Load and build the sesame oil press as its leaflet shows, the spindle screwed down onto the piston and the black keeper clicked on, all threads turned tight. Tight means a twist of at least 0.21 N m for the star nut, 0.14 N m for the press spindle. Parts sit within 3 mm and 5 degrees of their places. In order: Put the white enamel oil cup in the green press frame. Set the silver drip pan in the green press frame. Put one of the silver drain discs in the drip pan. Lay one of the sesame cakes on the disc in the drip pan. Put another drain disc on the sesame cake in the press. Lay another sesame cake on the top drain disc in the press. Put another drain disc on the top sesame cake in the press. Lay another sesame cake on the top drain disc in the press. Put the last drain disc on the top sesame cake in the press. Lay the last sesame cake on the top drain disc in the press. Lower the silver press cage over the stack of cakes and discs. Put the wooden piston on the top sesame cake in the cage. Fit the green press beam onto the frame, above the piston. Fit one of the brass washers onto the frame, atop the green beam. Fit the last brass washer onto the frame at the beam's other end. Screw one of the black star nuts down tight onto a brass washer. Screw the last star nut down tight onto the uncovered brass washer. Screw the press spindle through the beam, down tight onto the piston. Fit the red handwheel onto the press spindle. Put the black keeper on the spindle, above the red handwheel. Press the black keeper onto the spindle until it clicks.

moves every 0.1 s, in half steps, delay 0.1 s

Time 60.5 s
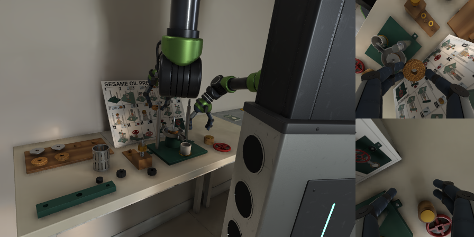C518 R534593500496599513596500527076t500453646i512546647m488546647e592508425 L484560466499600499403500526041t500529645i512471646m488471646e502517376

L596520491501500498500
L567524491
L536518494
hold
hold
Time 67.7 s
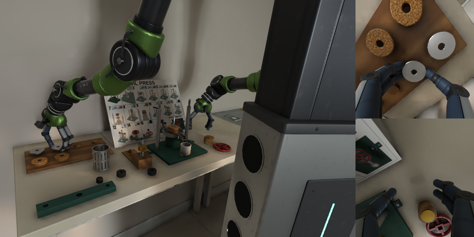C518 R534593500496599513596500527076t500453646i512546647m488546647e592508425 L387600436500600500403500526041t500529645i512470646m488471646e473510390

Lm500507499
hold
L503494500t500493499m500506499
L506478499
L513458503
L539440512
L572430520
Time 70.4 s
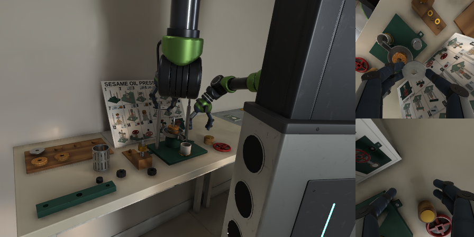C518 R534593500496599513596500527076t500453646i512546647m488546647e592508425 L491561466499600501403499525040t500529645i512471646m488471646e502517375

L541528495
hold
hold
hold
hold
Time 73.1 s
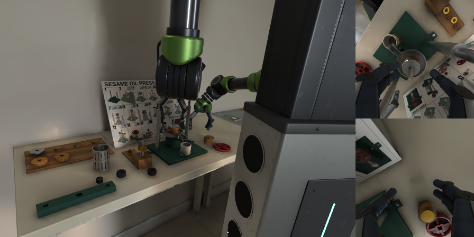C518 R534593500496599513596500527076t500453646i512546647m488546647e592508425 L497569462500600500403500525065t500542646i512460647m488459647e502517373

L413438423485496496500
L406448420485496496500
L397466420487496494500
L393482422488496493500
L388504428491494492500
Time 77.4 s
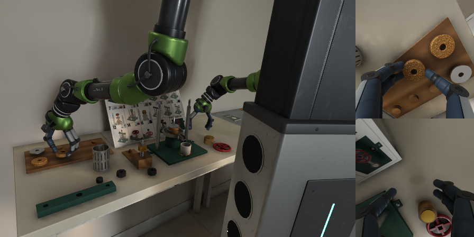C518 R534593500496599513596500527076t500453646i512546647m488546647e592508425 L401596421500600500401500513040t500529645i512471646m488471646e492516379

L602436558498500499500
L608442564
L610444565
L610448568500500497500
L612448569
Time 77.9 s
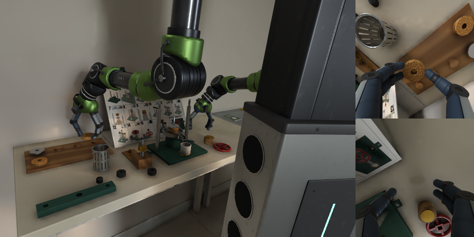C518 R534593500496599513596500527076t500453646i512546647m488546647e592508425 L422582434500600499401500513040t500529645i512471646m488471646e502517373

L610448570
L609446572498500499500
L606444572
L606442572
L606442569
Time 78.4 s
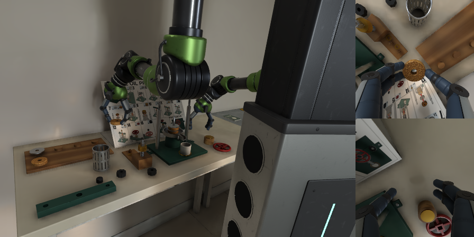C518 R534593500496599513596500527076t500453646i512546647m488546647e592508425 L442572447500600498401500513040t500529645i512471646m488471646e503517371

L611444566501500498500
L617450560
L624460548
L630474534503500500500
L636488521
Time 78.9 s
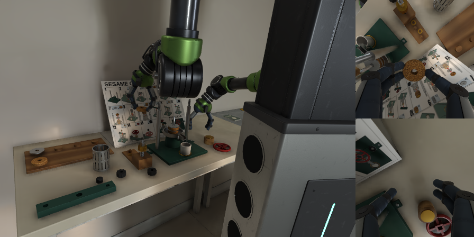C518 R534593500496599513596500527076t500453646i512546647m488546647e592508425 L468560462500600499401500513040t500529645i512471646m488471646e501517377

L636504508
L629516500
L602526496
L572528495
L539522496
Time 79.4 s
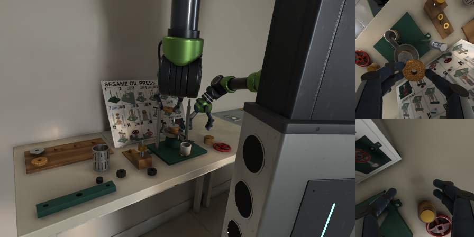C518 R534593500496599513596500527076t500453646i512546647m488546647e592509425 L495561465499600500401499513040t500529645i512471646m488471646e502516378

hold
hold
hold
L500498497
hold
L501500496
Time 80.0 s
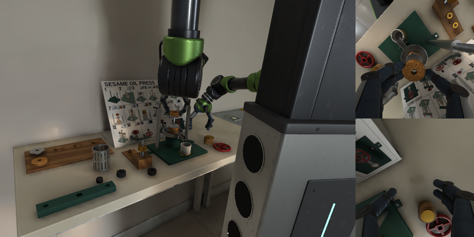C518 R534593500496599513596500527076t500453646i512546647m488546647e592508425 L500564465500600500401500513040t500529645i512471646m488471646e503516378

L501504496502500501500
L501508496
L501514496
L500528497
L500546497
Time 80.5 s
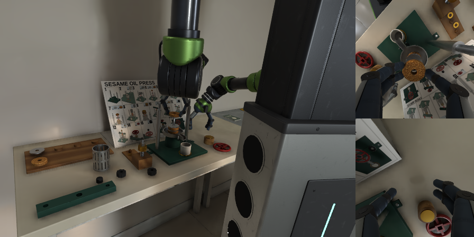C518 R534593500496599513596500527076t500453646i512546647m488546647e592508425 L500566464500600500401499513040t500529645i512471646m488471646e503517377

L500554497
L500550497
L501536498
hold
L501506498
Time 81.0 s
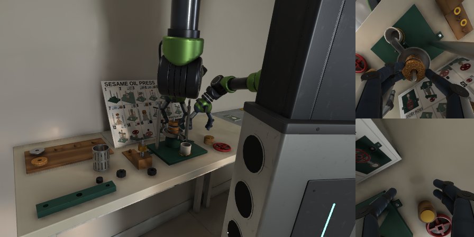C518 R534593500496599513596500527076t500453646i512546647m488546647e592508425 L500576464500600500401500513040t500529645i512471646m488471646e503517377

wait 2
L500500497t500498500i500502500m500502500
Lt500499500i500501500m500501500
L501502498t500501500i500498500m500498500
L501498498t500503500i500497500m500497500
L501480498t500504500i500496500m500496500
L498458496t500509500i500492500m500492500
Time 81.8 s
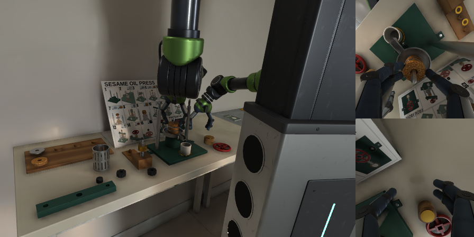C518 R534593500496599513596500527076t500453646i512546647m488546647e592508425 L500576464500600500401500513044t500530645i512469647m488470646e503517377

L483430489t500512500i500489500m500489500
L464412478m500490500
L443400469t500506500
L428398459498500499500
L415404453
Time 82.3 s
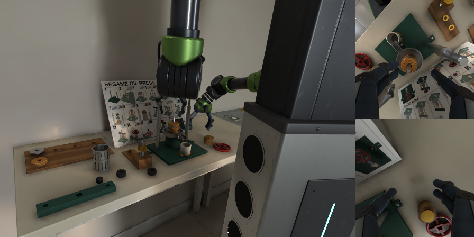C518 R534593500496599513596500527076t500453646i512546647m488546647e592508425 L495562462500600501401500513067t500543645i512458647m488458647e502517374

L406414451
L394438449497500500500
L386466450
L382502452497500500500
L381532456
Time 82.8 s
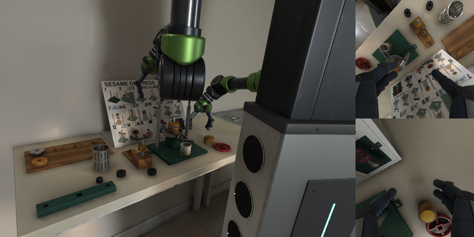C518 R534593500496599513596500527076t500453646i512546647m488546647e592508425 L474546452501600499401501513069t500544645i512458646m488457646e502517368

L383554460
L382564464500500500500
L383568466
L383568469
L382566470
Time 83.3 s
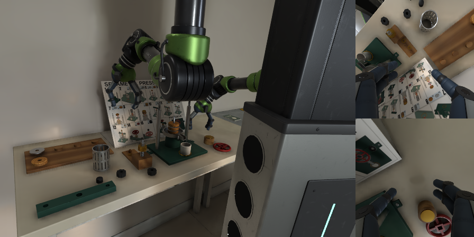C518 R534593500496599513596500527076t500453646i512546647m488546647e592508425 L449556444502600498401503513069t500544645i512458646m488457646e505516367

L381564469
L379560468
L379558468
L378558469503500503500
L378558469
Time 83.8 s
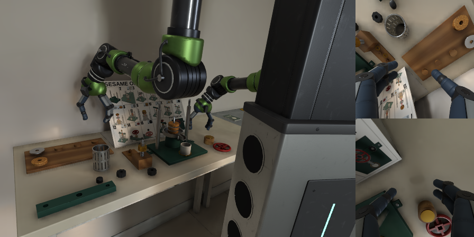C518 R534593500496599513596500527076t500453646i512546647m488546647e592508425 L423569437502600498401503513069t500544645i512458646m488457646e500517374

L378556469
L378556469502500504500
L379556470
L379556470502500504500
L384556471
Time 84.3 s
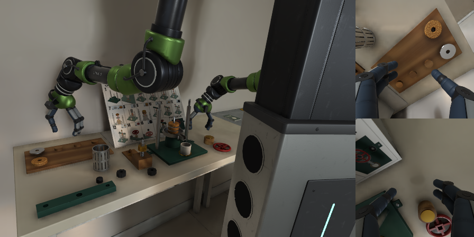C518 R534593500496599513596500527076t500453646i512546647m488546647e592508425 L397582431502600500401502513069t500544645i512458646m488457646e486515383

L391556472
L414552478
L440542484500500503500
L469526490
hold
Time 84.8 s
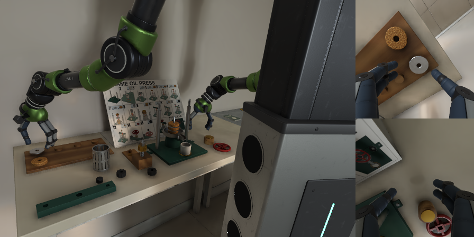C518 R534593500496599513596500527076t500453646i512546647m488546647e592509425 L375594426501600500401501513069t500544645i512458646m488457646e467508389

hold
hold
hold
hold
hold
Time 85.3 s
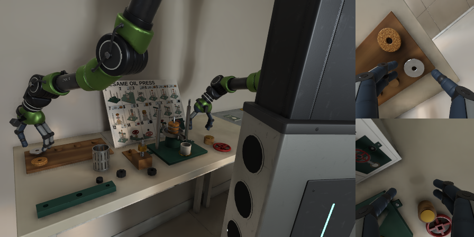C518 R534593500496599513596500527076t500453646i512546647m488546647e592509425 L374595425500600500401500513069t500544645i512458646m488457646e465507390

L502510501t500496500i500504500m500504500
L503520503t500488500i500512500m500512500
L503526503t500488500i500512500m500512500
L502524501t500488500i500512500m500512500
L503514500t500498500i500502500m500502500
Lt500494499i500505499m500504499
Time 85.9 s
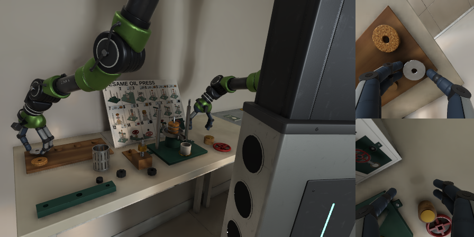C518 R534593500496599513596500527076t500453646i512546647m488546647e592509425 L373599426500600500401500513046t500532646i512469647m488469647e462506391

L504500498t500492498i500506499m500506499
hold
Li500507499m500506499
Lt500493499
hold
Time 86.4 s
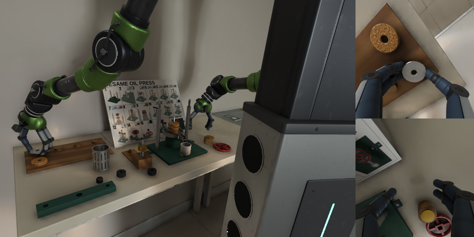C518 R534593500496599513596500527076t500453646i512546647m488546647e592509425 L374600426500600500401500513040t500529645i512471646m488471646e462506391

L501494498
L503480500
L510462500
L535444511
L563434524
